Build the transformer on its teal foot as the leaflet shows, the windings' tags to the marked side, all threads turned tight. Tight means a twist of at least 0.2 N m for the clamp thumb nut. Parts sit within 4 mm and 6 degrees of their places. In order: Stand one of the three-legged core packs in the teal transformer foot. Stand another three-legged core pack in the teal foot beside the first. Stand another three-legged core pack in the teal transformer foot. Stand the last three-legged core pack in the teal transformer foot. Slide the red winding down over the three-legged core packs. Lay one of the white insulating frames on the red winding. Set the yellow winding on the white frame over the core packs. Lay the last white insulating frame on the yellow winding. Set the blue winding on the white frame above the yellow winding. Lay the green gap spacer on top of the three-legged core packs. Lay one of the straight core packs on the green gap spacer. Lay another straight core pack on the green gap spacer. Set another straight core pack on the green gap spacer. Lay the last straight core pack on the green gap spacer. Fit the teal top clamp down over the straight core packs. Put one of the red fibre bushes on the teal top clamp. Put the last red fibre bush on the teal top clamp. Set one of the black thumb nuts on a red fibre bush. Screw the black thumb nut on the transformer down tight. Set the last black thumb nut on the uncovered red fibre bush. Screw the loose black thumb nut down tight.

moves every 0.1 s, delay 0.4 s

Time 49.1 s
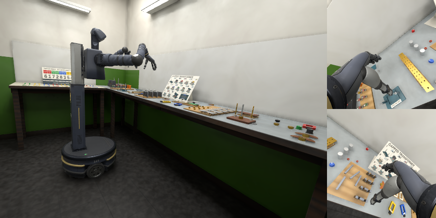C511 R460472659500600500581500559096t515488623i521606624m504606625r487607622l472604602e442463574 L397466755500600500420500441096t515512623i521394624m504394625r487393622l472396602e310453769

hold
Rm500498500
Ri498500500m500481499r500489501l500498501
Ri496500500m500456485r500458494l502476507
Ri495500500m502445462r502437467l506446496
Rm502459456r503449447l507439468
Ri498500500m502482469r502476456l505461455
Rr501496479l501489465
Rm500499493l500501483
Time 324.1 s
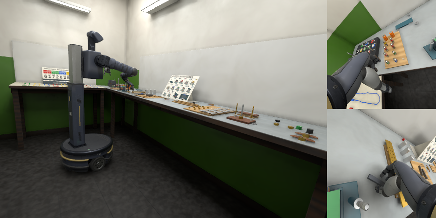C511 R394544753499600500599501510017t515524624i515570625m506543573r490541565l478540558e414483685 L297496805500600500447500415062t515505625i515401626m506456574r490460566l479461560e208464761

R500467501500499500500
R502461506502494501500
R504459513505489501500t500495500i500504500
R507469519507484501500t500487500i500513500
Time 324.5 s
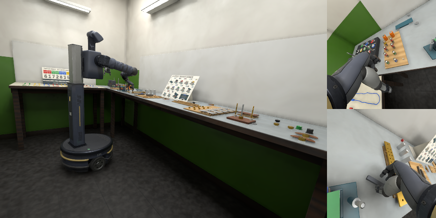C511 R394538753499600500599501510017t515524624i515570625m506543573r490540566l478539560e414481685 L297496805500600500447500415062t515505625i515401626m506456574r490460566l479461560e208464761

R508482521508482502500t500479500i500520500e511488488
R507492518506485502500t500475500i500525500m500500501
R505497513505489502500t500480500i500519500
R505500512505489502500
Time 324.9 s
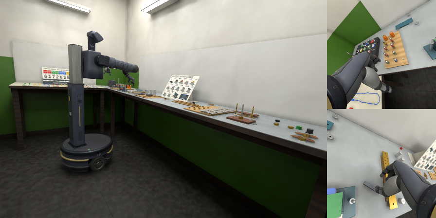C511 R395523759497600505597501525024t515520624i515575625m506543574r490540566l478539560e418473682 L297496805500600500447500415062t515505625i515401626m506456574r490460566l479461560e208464761

R506500513506486503500
R507501516507481505500t500499500
R508501518509475507500
R507501514510471509500e514509474
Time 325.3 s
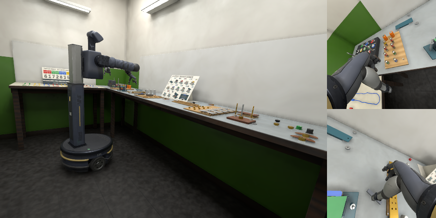C511 R398521766492599512590501544064t515493625i515601625m506543574r490540566l478539560e421472679 L297496805500600500447500415062t515505625i515401626m506456574r490460566l479461560e208464761

R505501508510470510500e513509474
R502501498509470511500e512510473
R499501488508470512500
R496501478506470513500
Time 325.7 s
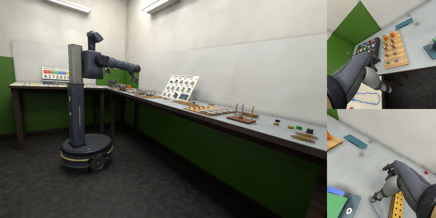C511 R400521773478596518569502572065t515493624i515601625m506543574r490540566l478539560e425475670 L297496805500600500447500415062t515505625i515401626m506456574r490460566l479461560e208464761

R493502471504470514500
R491508468503470514500
R491516468502472513500
R492527476501479510500
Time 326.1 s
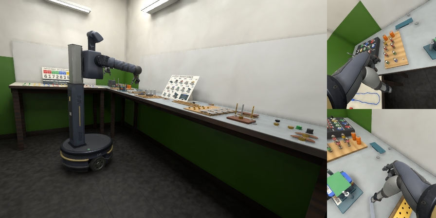C511 R399521768455588513531501595065t515492624i515601625m506543574r490540566l478539560e430480659 L297496805500600500447500415062t515505625i515401626m506456574r490460566l479461560e208464761

R495534485500487506500
R497531493500493503500
R499521498
R500511500
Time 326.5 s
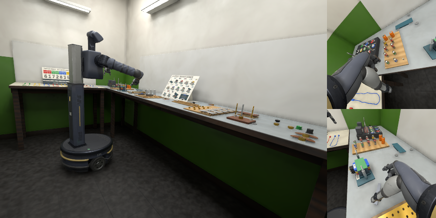C511 R395527755438578496493500600065t515492624i515601625m506543574r490540566l478539560e428491654 L297496805500600500447500415062t515505625i515401626m506456574r490460566l479461560e208464761

hold
hold
hold
hold
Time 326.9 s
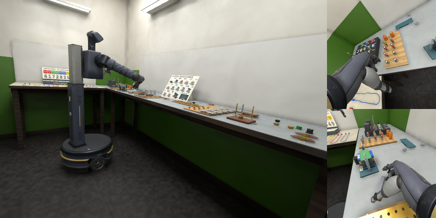C511 R394537754436577492487500599065t515492624i515601625m506543574r490540566l478539560e426497654 L297496805500600500447500415062t515505625i515401626m506456574r490460566l479461560e208464761

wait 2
R500504499
R499509499
R499514500499500500500
R500515500
R500514500
R500510500
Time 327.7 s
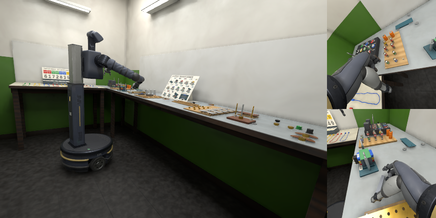C511 R394539753436577492487500599065t515492624i515601625m506543574r490540566l478539560e426498654 L297496805500600500447500415062t515505625i515401626m506456574r490460566l479461560e208464761

R500505500
hold
hold
Rt500504500i500495500
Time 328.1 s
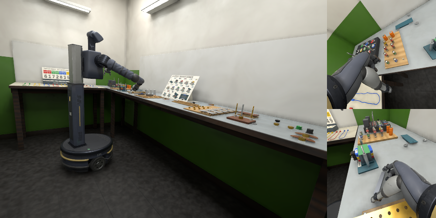C511 R394544753436577491487501599065t515492624i515601625m506543574r490540566l478539560e424501655 L297496805500600500447500415062t515505625i515401626m506456574r490460566l479461560e208464761

hold
Rt500504500i500495500
Rt500504500i500495500
Rt500504500i500495500
Rt500504500i500499500
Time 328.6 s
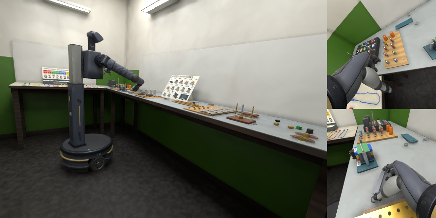C511 R394545753436577491487501599059t515495625i515596626m506543574r490540566l478539560e424501655 L297496805500600500447500415062t515505625i515401626m506456574r490460566l479461560e208464761

Rt500507501i500493501m500500499l501501499
Rt500515501i500485501m500500497r500500497l501501497
Rt500521501i501477500
Rm500500497r500500497l501500497
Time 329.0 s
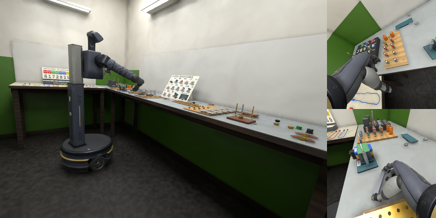C511 R394545753436577491487501599056t515498624i515594625m506543574r490540566l478539560e424501655 L297496805500600500447500415062t515505625i515401626m506456574r490460566l479461560e208464761

Rt500522500i501478500m500500497r500500497l501500498
Rm500500497l501500498
Rm500500497r500500497l500500498
hold
Ri501478500m500500497r500501497l500500498
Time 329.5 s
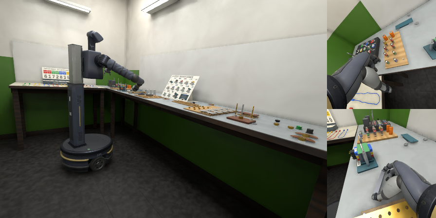C511 R394545753436577491487501599054t515499625i515592625m506543570r490540562l479540556e424501655 L297496805500600500447500415062t515505625i515401626m506456574r490460566l479461560e208464761

R500500500
R500497500m500500497r500501498l500501498
R500493500e503493499
R500487500t501522501m500501498r500501498
R500486500501500497500
R499491499501500492500m500501499r500501499l500501499
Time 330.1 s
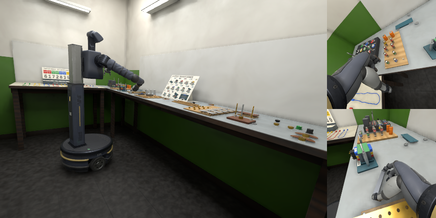C511 R394545753436577491487501599053t515499624i515592625m506543565r490541558l479540553e424501655 L297496805500600500447500415062t515505625i515401626m506456574r490460566l479461560e208464761

R497495499502500485500
R496496500503500478500
R495497499504500472500
R494498499504500468500
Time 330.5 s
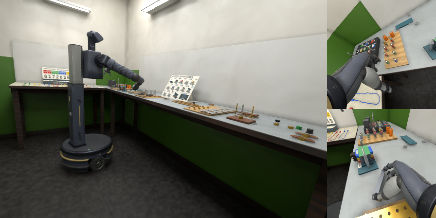C511 R394541753439579492487500599054t514499625i515592625m506544564r490542556l478541552e426497654 L297496805500600500447500415062t515505625i515401626m506456574r490460566l479461560e208464761

R493498499505500467500
R493499499505499467500
R494500499505500467500
R494500500505500466500
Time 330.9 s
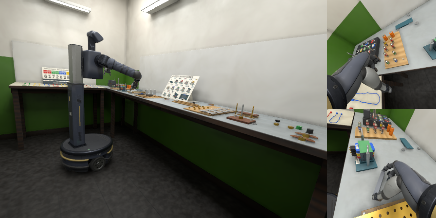C511 R393540753470595495488501599054t514499625i515592625m506545563r490542556l478542551e430487654 L297496805500600500447500415062t515505625i515401626m506456574r490460566l479461560e208464761

R494500500505500466500
R494501500504500466500
R495502500504500468500e484502530
R496502500504500471500e484502528
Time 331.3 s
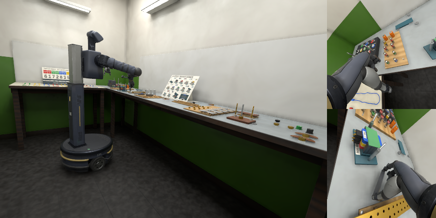C511 R392540753524597503487500599054t515499625i515592625m506545563r490542556l478542551e428483661 L297496805500600500447500415062t515505625i515401626m506456574r490460566l479461560e208464761

R497502500503500477500e486503522
R497501500502500484500
R499500499501500491500
hold
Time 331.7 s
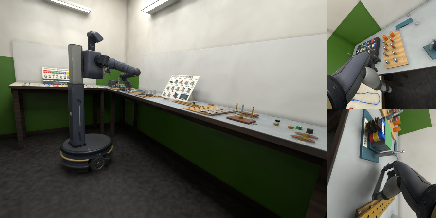C511 R392540753561579507488501599054t515499625i515592625m506545563r490542556l478542551e422484673 L297496805500600500447500415062t515505625i515401626m506456574r490460566l479461560e208464761

R500500500
hold
hold
R499503500501500497500
